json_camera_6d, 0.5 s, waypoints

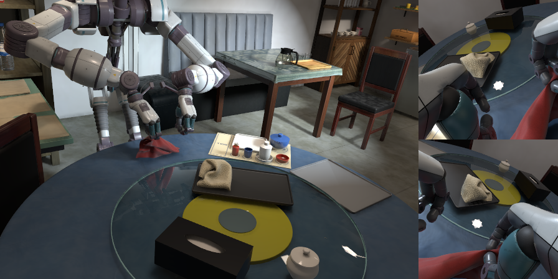R -239 -6 1544, 6 86 51, 56 39 -73, 0, tips 24 48 135, 27 69 137, 9 54 93. L -124 -27 1615, -23 92 31, -55 -39 74, 0, tips 24 -44 133, 27 -72 136, 9 -54 92. Base. Camera 794, 9 -90 -43
{"right": {"position": [-0.239, -0.006, 1.544], "rotation": [0.829, -0.326, 0.455, 0.556, 0.392, -0.733], "gripper": 0.000, "thumb": [0.024, 0.048, 0.135], "index": [0.027, 0.069, 0.137], "middle": [0.009, 0.054, 0.093]}, "left": {"position": [-0.124, -0.027, 1.615], "rotation": [-0.806, 0.001, -0.592, -0.546, -0.387, 0.743], "gripper": 0.000, "thumb": [0.024, -0.044, 0.133], "index": [0.027, -0.072, 0.136], "middle": [0.009, -0.054, 0.092]}, "base": [0.000, 0.000, 0.000]}

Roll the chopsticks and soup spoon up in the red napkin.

{"right": {"position": [-0.235, 0.000, 1.540], "rotation": [0.830, -0.323, 0.455, 0.555, 0.394, -0.733], "gripper": 0.001, "thumb": [0.025, 0.055, 0.131], "index": [0.028, 0.062, 0.133], "middle": [0.009, 0.053, 0.085]}, "left": {"position": [-0.120, -0.022, 1.613], "rotation": [-0.812, 0.004, -0.584, -0.541, -0.385, 0.748], "gripper": 0.000, "thumb": [0.024, -0.052, 0.133], "index": [0.028, -0.065, 0.136], "middle": [0.008, -0.054, 0.093]}, "base": [0.000, 0.000, 0.000]}
